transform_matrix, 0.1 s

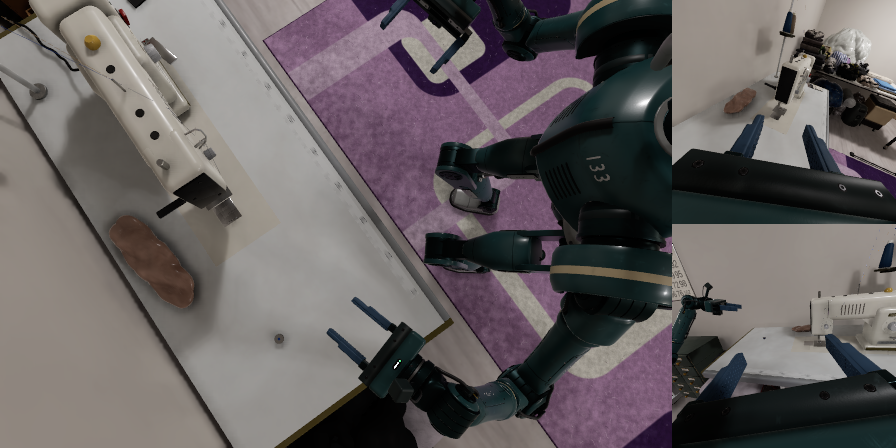R 416 -147 261, 51 85 -7, 86 -51 10, 110. L 448 352 256, 85 -47 -25, -48 -88 3, 55. Camera 483 291 960, 1 -13 -99, -98 -17 1
right matrix: -0.052 0.856 0.515 0.416 0.113 -0.507 0.854 -0.147 0.992 0.103 -0.070 0.261; gripper: 0.110
left matrix: 0.231 -0.481 0.846 0.448 -0.092 -0.876 -0.473 0.352 0.969 0.032 -0.247 0.256; gripper: 0.055

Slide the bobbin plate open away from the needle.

right matrix: -0.053 0.856 0.514 0.416 0.113 -0.507 0.855 -0.147 0.992 0.103 -0.070 0.261
left matrix: 0.327 -0.439 0.837 0.487 -0.114 -0.898 -0.426 0.330 0.938 0.043 -0.343 0.227; gripper: 0.015
